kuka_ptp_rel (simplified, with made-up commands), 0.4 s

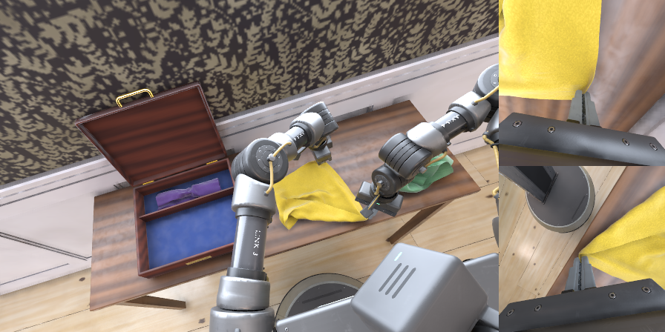R joints 100 29 -108 139 -67 -1 63, 337 -169 35, -10 11 -99, 71 70 0, 2. L joints 99 -17 -121 56 -55 28 83, 573 -108 25, -1 -17 -99, 100 3 -1, 3. Torso joints 607. Base. Camera 128 145 883, 51 -1 -86, -26 -95 -15

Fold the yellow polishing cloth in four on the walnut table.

R: PTP_REL {A1 -0.04, A2 0.01, A3 -0.01, A4 -0.14, A5 0.00, A6 0.04, A7 -0.15}
R: GRIP(0.0)
L: PTP_REL {A1 1.59, A2 4.41, A3 3.94, A4 8.10, A5 0.55, A6 -5.48, A7 2.53}
L: GRIP(0.0)
